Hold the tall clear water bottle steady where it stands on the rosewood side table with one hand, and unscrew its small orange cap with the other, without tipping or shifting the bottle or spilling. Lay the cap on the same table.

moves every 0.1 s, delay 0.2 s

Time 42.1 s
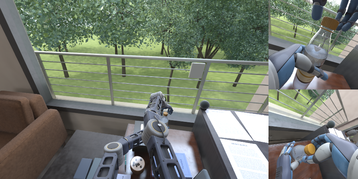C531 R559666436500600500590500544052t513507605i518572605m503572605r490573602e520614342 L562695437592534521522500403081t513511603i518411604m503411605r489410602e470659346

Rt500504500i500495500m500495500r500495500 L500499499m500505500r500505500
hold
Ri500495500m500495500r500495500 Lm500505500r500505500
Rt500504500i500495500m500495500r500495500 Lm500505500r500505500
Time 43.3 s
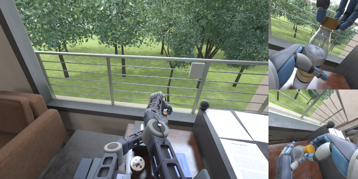C531 R559666436500600500590500544030t513517605i518560605m503560606r490559602e520614342 L562695437592534521523500403081t513511603i518411604m504424605r490424602e470659346

Rt502524492i499486496m500491497 Lm500505500r499500500
Rt503533487i499480494m500488496 Lm500505500r500499500
Rt503531487 Lt500499500m499500500
Rt502523492i500484496m501489497r500499500 Lt500486503i500508502m500503499r500501500
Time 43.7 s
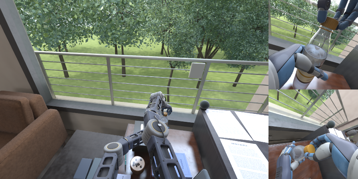C531 R559666436500600500590500544027t513520604i518559605m503560605r490554602e520614342 L562695437592534521522500403078t513511603i518411604m504430605r489427602e470659346

Rt502521493i500486496m501490497 Lt500472504i500515504m500507499r500502500
Lt501463502i499520504m500510498r500503500
L500499499t501470501m500512498r500504500
L501500499t501469500i499519502m500515497r500508500
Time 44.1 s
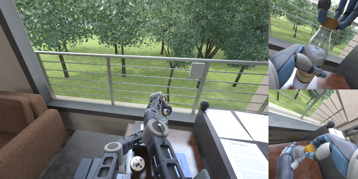C531 R558666436500600500590500544026t513521604i518559605m503560605r490554602e520614342 L562695437592534521522500403070t513505605i518414605m503430605r489426602e470659346

L501501498t501473499i500517501r500508499
Lm501514497r501508499
Li500508500m501514496r501505499
hold
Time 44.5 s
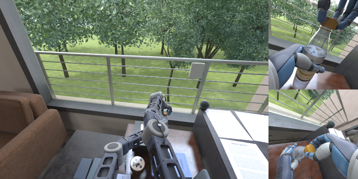C531 R559666436500600500590500544026t513521604i518559605m503559605r490553602e520614342 L562695437592534521522500403052t513493607i517424608m503433605r489430602e470659346

hold
R500499499500489500500t502526490i498484495m501489496 L500501499
R500498499500478500500t502527490i498483495e480486495
R500498498500469500500i499483495 Lt498480498i500505500r500506500
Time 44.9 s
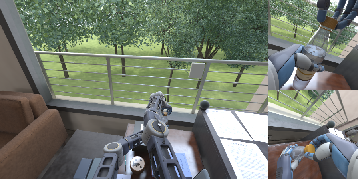C531 R559666436500600500590500544026t513521604i518559605m503559605r490553602e520614342 L562695437591534521523500403046t514490607i517429608m504434605r490431602e470659346

R500498498500464500500t499531487i500480494m501489496
R499499498500462500500t497534485i500478493m501488496
R499499499500462500500t494536482i500475491m501488496 L501501498
R499499499500461500500t491535483i501474490
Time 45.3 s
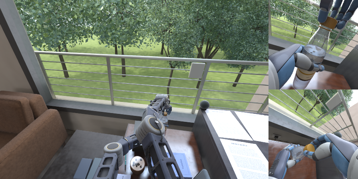C531 R559666436500600500565501576024t521522604i517560605m503557605r490553602e514604340 L562695437591534522523500403045t514489607i518429607m504434605r490431602e470659346

R499498498500460500500t489534483i502473490
R499498498500460500500t488534483e546488499
R499498499500461500500i500474490m502486494
R500498499500461500500
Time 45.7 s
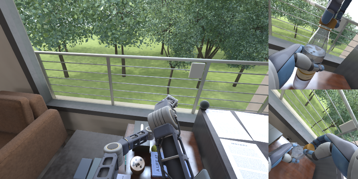C531 R559666436500600500516500599024t520523604i516560605m503558605r490553602e529590339 L562695437591534522523500403045t514489607i518429607m504434605r490431602e470659346

R501498498500462501500 L500501499t497481499i500504501m500514497r500505500
R502498498500466501500
R502498499500472500500
R501498499500484500500
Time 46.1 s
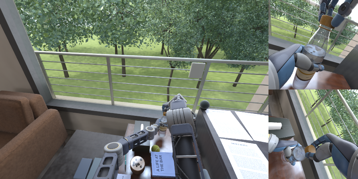C531 R558666436500600500461500592025t511521604i512559605m503559606r490553602e546593340 L563695437591534521523500403045t514489607i518428607m504434605r490430602e470659346

R500499498500494500500
R500499498
Lt496479498i500508500m500513497
Rt501527490i504481494m501489496
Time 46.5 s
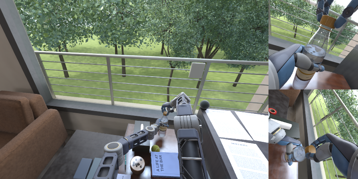C531 R558666435500600500439500579025t509521604i513559605m503560606r490554602e553602341 L563695437591535521522500403048t514490607i518426608m504433605r490430603e470659346

Rt500509498i502494499m500496499
Rt500499500i499501500m500501500r500501500
Rt501497500i497504500m500503500r500504500
Rt501496500i497505500m500505500r500506500
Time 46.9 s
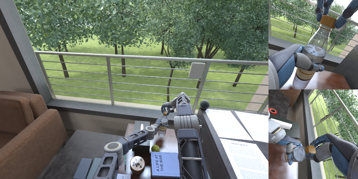C531 R558666435500600500438500579026t509520604i516558605m504560606r490554602e553603341 L563695437591535521522500403046t513489607i518428607m504433606r490430603e470659346

Rt502487500i500514500m500511500r500515500
Rt503489500i501512500m500507500
Rt503494500i502505500m500504499
Ri503499500m500499499 L500501499
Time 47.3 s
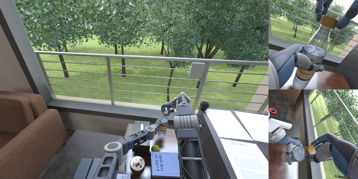C531 R559666435500600500438500579038t510515604i513564605m503566606r490560602e553603341 L563695437591534521522500403046t513489607i518428607m504433606r490430603e470659346

hold
R499499499500502500500t500501500
R499499500500515500500i501499500
R499498500500528500500
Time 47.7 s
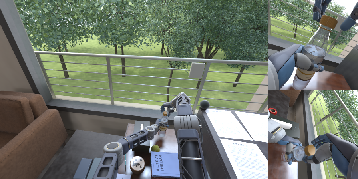C531 R558666435500600500438500579048t512509604i516570605m503569605r490569602e553603341 L562695437591534521522500403046t513489607i518428607m504433606r490430603e470659346

R499498499500537500500e464467495
R500499499500541499500
R500499499500543499500
R500499499500543500500
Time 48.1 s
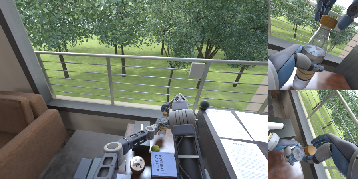C531 R558666436500600500469500595047t512509604i517569605m503569605r490569602e544592340 L563695437592534521522500403046t513489607i518428607m504433606r490430603e470659346

R500499500500541500500
R500499500500539499500
R499499500500539499500
R499499500500539499500
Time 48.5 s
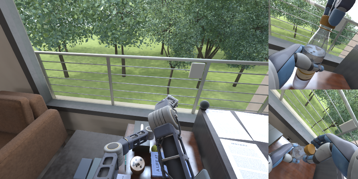C531 R559666436499600500530500595047t512509604i517569605m503569605r490569602e524592339 L563695437592534521522500403046t513489607i518428607m504433606r490430603e470659346

R499499500500538500500
R500499500500537500500
R501500499500527500500
R500501498500513500500
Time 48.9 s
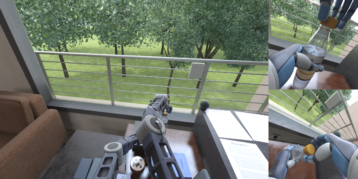C531 R558666436500600500576500565047t512509604i517569605m503569605r490569602e515608341 L562695437592534521522500403046t513489607i518428607m504433606r490430603e470659346

hold
Li499504501m500513498r501508499
L500501499
Lr500506500
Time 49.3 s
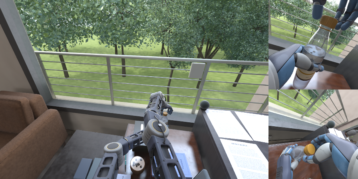C531 R559666436500600500590500544047t512509604i517569605m503569605r490569602e520614343 L563695437592534521522500403046t513489607i518428607m504433606r490430603e470659346

hold
hold
hold
Rt500505500i500495500m500495500r500495500
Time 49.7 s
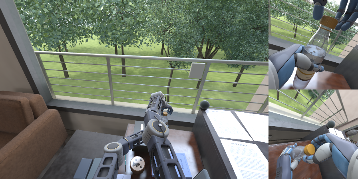C531 R559666436500600500590500544047t512509604i517569605m503569605r490569602e521614343 L563695437592534521522500403047t512489607i518425608m504434606r490430603e470659346

R499499500
Rt500505500i500495500m500495500r500495500
R500499499t500504500i500495500m500495500r500495500
Rt500504500i500495500m500495500r500495500
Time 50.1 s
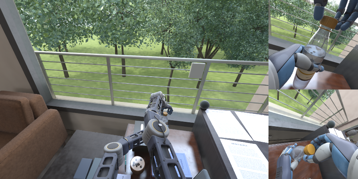C531 R559666436500600500590500544041t512512604i517566605m503566605r490566602e521614343 L562695437591534521522500403047t512489607i517425608m504434606r490430603e470659346

Rt500504500i500495500m500495500r500495500
Rt500504500i500495500m500495500r500494500
R500499499500498500500t500504500i501500500m501500500r500494500
R499499499500489500500t500501500i500501500m500501500r500494500
